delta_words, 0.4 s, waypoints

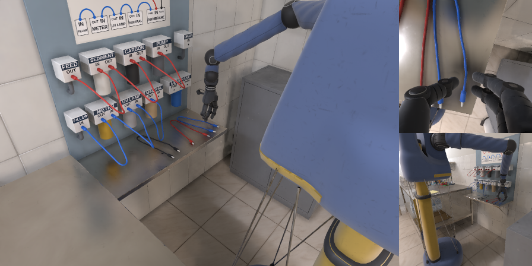R 88 833 1361, -1 100 0, 54 0 84, 25, tips 0 -25 177, 15 23 178, -15 23 178. Base. Camera 1644, 3 57 82, 100 -4 0

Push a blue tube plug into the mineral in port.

R right 31 down 3 near 31 cw 9 open 1t500501500i500500500m500500500 B500500500
